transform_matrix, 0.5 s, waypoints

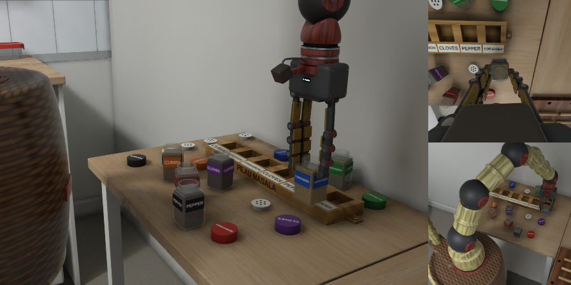R 625 -17 127, 0 0 -100, 42 -91 0, 45. Base. Camera 325 -761 416, 16 94 -31, 99 -16 1
matrix: 0.906 0.424 0.000 0.625 0.424 -0.906 -0.004 -0.017 -0.002 0.003 -1.000 0.127; gripper: 0.045
base: 0.000 0.000 0.000

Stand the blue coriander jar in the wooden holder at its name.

matrix: 0.930 0.367 0.010 0.697 0.367 -0.930 0.000 0.037 0.009 0.003 -1.000 0.121; gripper: 0.040
